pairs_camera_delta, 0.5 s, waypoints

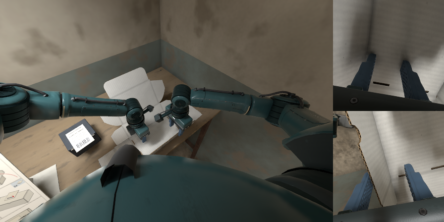R 43 79 604, -3 62 79, -62 -63 47, 51. L -122 122 642, 0 62 78, 63 61 -49, 40. Base. Camera 591, 0 -63 -78

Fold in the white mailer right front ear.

R: position x=+88 y=-10 z=+47 rotation rx=-1.5 ry=+1.0 rz=-0.7 grip=+5 | L: position x=-1 y=+8 z=+8 rotation rx=+0.4 ry=-0.2 rz=+1.0 grip=+1 | base forward=+0 left=+0 turn_left=+0.0
